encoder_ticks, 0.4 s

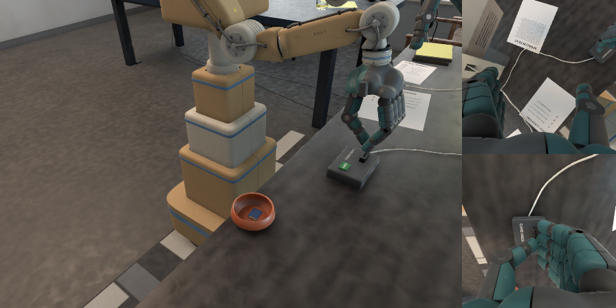R joints 39 1 72 -2 -101 10, 615 -183 101, 16 -9 -98, 99 0 16, 0, tips 0 -14 179, 43 8 183, 14 8 183, -14 8 183, -43 8 183. L joints 51 9 79 20 -104 63, 679 128 283, 37 -19 -91, -69 -71 -13, 156, tips 0 97 180, 43 -93 183, 14 -93 183, -14 -93 183, -43 -93 183. Torso joints 551. Camera 784 -920 557, -52 62 -59, 78 62 -4
2496,2064,2865,2028,899,2163,0,0,-14,179,43,8,183,14,8,183,-14,8,183,-43,8,183,2634,2146,2948,2271,864,2761,156,0,97,180,43,-93,183,14,-93,183,-14,-93,183,-43,-93,183,551

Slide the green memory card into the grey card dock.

2505,2051,2822,1994,915,2170,0,0,-3,174,43,5,182,14,3,181,-14,3,181,-43,5,182,2634,2146,2948,2271,864,2762,156,0,97,180,43,-93,183,14,-93,183,-14,-93,183,-43,-93,183,551
